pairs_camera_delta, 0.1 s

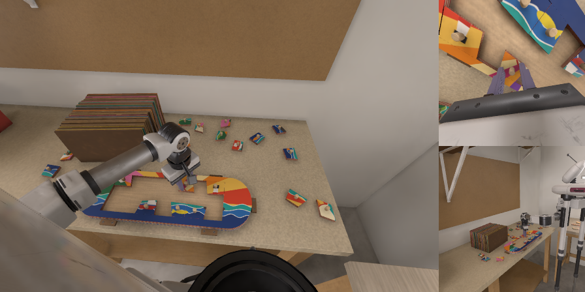R -117 130 642, 1 68 73, -71 52 -48, 31. Base. Head 25 47. Camera 594, 0 -68 -73

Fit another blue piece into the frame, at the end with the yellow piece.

position x=+0 y=-5 z=-5 grip=+4 | base forward=+0 left=+0 turn_left=+0.0
